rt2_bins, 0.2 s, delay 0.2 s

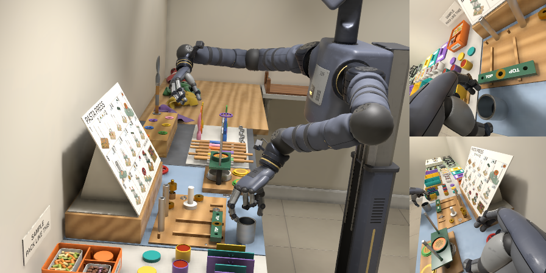R 502 -243 1057, -42 53 -73, 78 62 0, 62, tips 14 8 124, 24 85 125, 6 85 125, -10 40 66, -22 39 60. L 395 324 879, -5 13 -99, -94 -33 0, 64, tips 16 -7 125, 23 -87 125, 6 -87 125, -10 -41 66, -21 -39 59. Base. Camera 717 1595 1521, -14 -94 -31, -99 13 6

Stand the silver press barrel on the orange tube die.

0 128 128 128 128 128 128 90 128 128 128 128 128 128 128 128 128 128 128 128 128 128 128 128 128 123 128 128 128 81 128 128 128 128 128 128 128 128 128 128 128 128 128 128 128 128 128 128
